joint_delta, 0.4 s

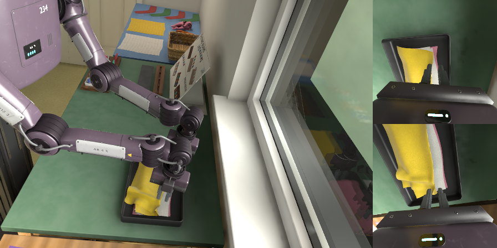R joints 35 -8 -9 58 -4 -100 -79, 592 -100 77, -11 -1 -99, 99 9 -11, 16. L joints 35 -10 -14 55 16 -100 -84, 578 79 69, -15 -1 -99, 98 8 -15, 16. Torso joints 795. Base. Camera 693 -688 846, -10 78 -61, 96 25 16

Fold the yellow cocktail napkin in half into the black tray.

R432512499626451484452505 L444524461622512487512500 B500500500
